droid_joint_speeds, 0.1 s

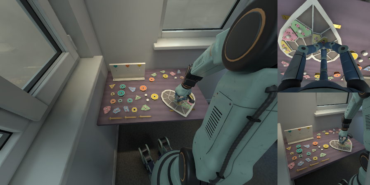R joints 34 9 125 11 37 -95, 296 -207 71, 0 1 -100, 62 79 1, 7, tips 0 -11 146, 10 5 146, -11 7 146. Torso joints 150. Base. Camera 53 184 632, 57 -21 -79, -35 -94 0

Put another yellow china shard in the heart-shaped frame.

[0.39, 0.33, -0.49, 0.03, 0.24, -0.48, 1.00, 0.000, 0.000, 0.000, 0.000, 0.000, 0.000, 0.000, 0.000, 0.000, 0.000, 0.000, 0.000, 0.00]
